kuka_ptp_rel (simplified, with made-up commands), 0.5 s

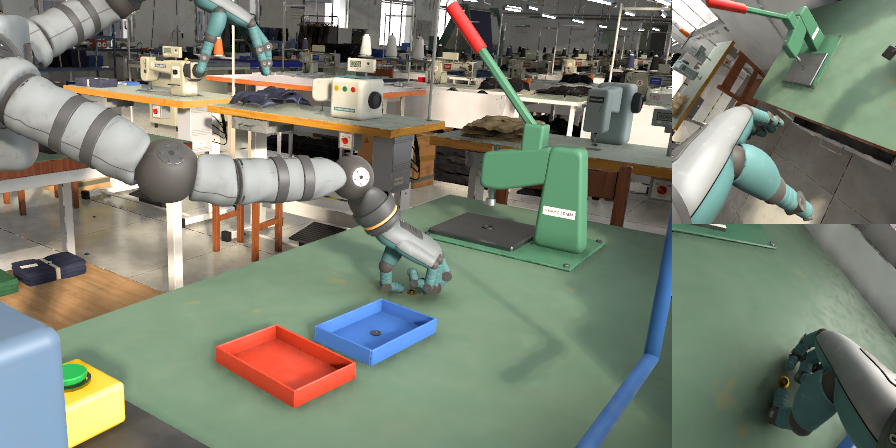R joints 60 24 -42 41 35 -53 31, 654 -278 -5, 4 11 -99, 94 -34 0, 15, tips 17 26 106, 17 68 107, 6 44 74, -10 40 66, -21 39 59. L joints 119 34 -83 105 -96 95 -110, 445 70 316, 0 0 -100, -100 0 0, 96, tips 15 12 123, 21 -106 124, 4 -106 125, -13 -107 122, -28 -104 102. Torso joints 678. Camera 202 -1131 380, 34 90 -27, 94 -34 4

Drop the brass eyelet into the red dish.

R: PTP_REL {A1 0.01, A2 -0.10, A3 -0.01, A4 -0.19, A5 -0.03, A6 0.14, A7 -0.02}
R: GRIP(6.4)
R: SET_thumb({thumb_x 0.7, thumb_y 5.1, thumb_z 0.2})
R: SET_index({index_x 0.8, index_y -8.4, index_z -0.5})
